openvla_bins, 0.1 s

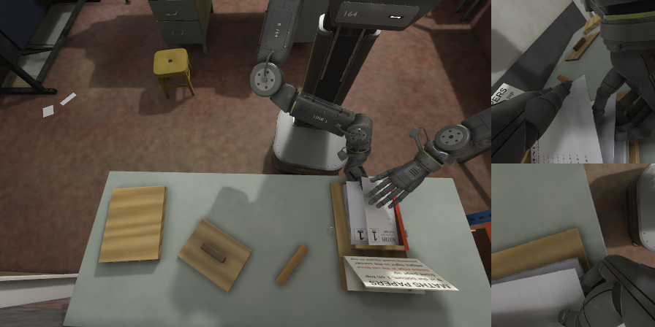R 367 78 731, 43 90 -4, -14 11 98, 4, tips 13 30 104, 17 47 107, 4 46 104, -10 44 103, -23 44 91. L 416 67 691, -7 48 88, 81 -49 33, 25, tips 47 -87 63, 22 -121 81, 3 -127 88, -15 -122 82, -33 -103 71. Base. Camera 1484, -4 -41 -91

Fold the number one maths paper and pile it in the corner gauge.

134 123 130 131 125 129 59 128 129 128 128 130 129 128 130 128 128 128 128 128 128 128 128 129 128 128 128 128 79 128 128 128 128 128 128 128 128 128 128 128 128 128 128 128 128 128 128
